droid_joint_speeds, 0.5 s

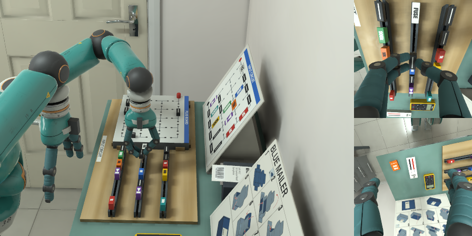R joints 149 71 -74 107 131 -107 -14, 372 -146 305, 0 0 -100, 0 100 0, 126, tips 0 -75 146, 12 74 147, -12 74 147. L joints 114 85 -74 118 -75 90 68, 447 246 97, 1 -1 -100, 99 15 1, 8, tips 0 12 144, 12 -13 146, -12 -13 146. Torso joints 390. Base. Camera 730 -906 931, -13 84 -52, 99 16 2

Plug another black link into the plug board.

[0.00, 0.00, 0.00, 0.00, 0.00, 0.00, 0.00, 0.00, 0.000, 0.000, 0.000, 0.000, 0.000, 0.000, 0.000, 0.000, 0.000, -0.10, 0.51, 0.08, 0.17, 0.15, 0.06, -0.34, 1.00, 0.000, 0.000, 0.000, 0.000, 0.003, -0.001, 0.000, 0.000, 0.000, 0.000, 0.000, 0.000, 0.000]
